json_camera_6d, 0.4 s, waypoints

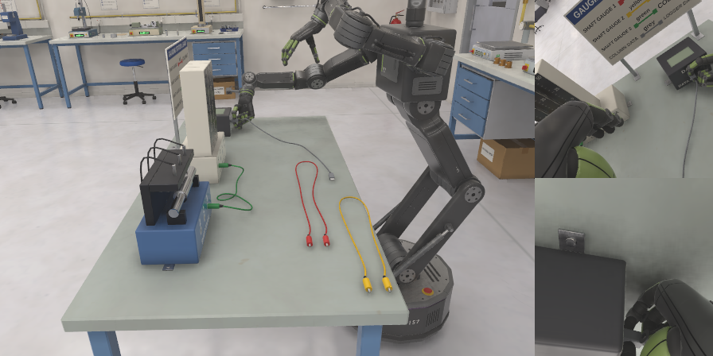R -142 -234 1774, -41 51 -76, 29 86 42, 0, tips 12 37 105, 18 59 109, 7 45 63, -10 43 56, -22 42 51. L 121 -421 1535, 3 91 41, 99 -8 9, 96, tips 15 12 123, 21 -106 124, 4 -106 125, -13 -107 122, -28 -104 102. Base. Camera 1446, -3 -91 -41
{"right": {"position": [-0.142, -0.234, 1.774], "rotation": [-0.866, 0.050, 0.497, 0.290, 0.861, 0.418], "gripper": 0.000, "thumb": [0.012, 0.037, 0.105], "index": [0.018, 0.059, 0.109], "middle": [0.007, 0.045, 0.063], "ring": [-0.010, 0.043, 0.056], "little": [-0.022, 0.042, 0.051]}, "left": {"position": [0.121, -0.421, 1.535], "rotation": [-0.115, -0.407, 0.906, 0.993, -0.076, 0.091], "gripper": 0.096, "thumb": [0.015, 0.012, 0.123], "index": [0.021, -0.106, 0.124], "middle": [0.004, -0.106, 0.125], "ring": [-0.013, -0.107, 0.122], "little": [-0.028, -0.104, 0.102]}, "base": [0.000, 0.000, 0.000]}

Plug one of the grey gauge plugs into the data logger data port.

{"right": {"position": [-0.143, -0.234, 1.774], "rotation": [-0.866, 0.027, 0.499, 0.286, 0.846, 0.450], "gripper": 0.000, "thumb": [0.014, 0.044, 0.101], "index": [0.019, 0.050, 0.104], "middle": [0.007, 0.045, 0.063], "ring": [-0.010, 0.043, 0.055], "little": [-0.022, 0.042, 0.052]}, "left": {"position": [0.117, -0.419, 1.536], "rotation": [-0.115, -0.406, 0.906, 0.993, -0.078, 0.090], "gripper": 0.096, "thumb": [0.015, 0.012, 0.123], "index": [0.021, -0.106, 0.124], "middle": [0.004, -0.106, 0.125], "ring": [-0.013, -0.107, 0.122], "little": [-0.028, -0.104, 0.102]}, "base": [0.001, 0.000, 0.000]}
